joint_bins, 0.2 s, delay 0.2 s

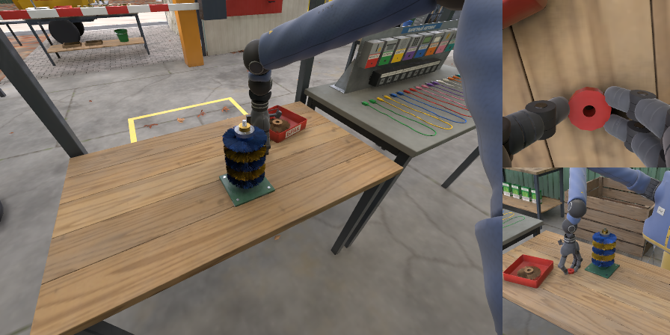R joints 119 17 -128 96 -60 24 -25, 811 -62 23, 0 -1 -100, -98 -18 0, 33, tips 0 -27 176, 15 27 178, -15 29 178. Torso joints 464. Camera 140 -6 535, 73 -3 -68, -4 -100 0

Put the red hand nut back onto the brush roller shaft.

139 127 127 129 127 138 108 30 128 128 128 128 128 128 128 128 128 127
